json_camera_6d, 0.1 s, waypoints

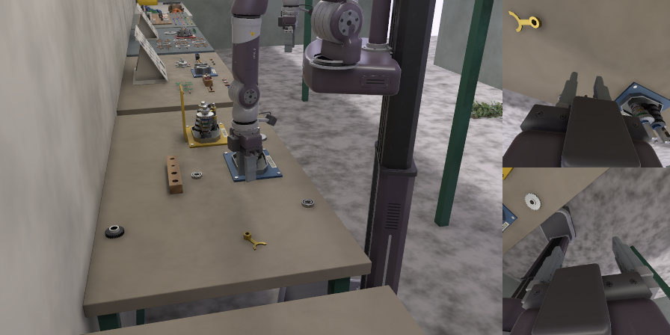R 152 -479 1803, 1 91 42, 18 -42 89, 94. L -12 17 1223, 2 90 44, -48 -37 80, 33. Base. Camera 648, -1 -90 -43
{"right": {"position": [0.152, -0.479, 1.803], "rotation": [-0.984, -0.065, 0.164, 0.176, -0.417, 0.892], "gripper": 0.094}, "left": {"position": [-0.012, 0.017, 1.223], "rotation": [-0.879, 0.227, -0.419, -0.476, -0.372, 0.797], "gripper": 0.033}, "base": [0.000, 0.000, 0.000]}

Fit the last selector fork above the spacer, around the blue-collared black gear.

{"right": {"position": [0.153, -0.478, 1.803], "rotation": [-0.984, -0.063, 0.165, 0.176, -0.422, 0.889], "gripper": 0.094}, "left": {"position": [-0.011, 0.071, 1.163], "rotation": [-0.853, 0.237, -0.466, -0.522, -0.356, 0.775], "gripper": 0.033}, "base": [0.000, 0.000, 0.001]}
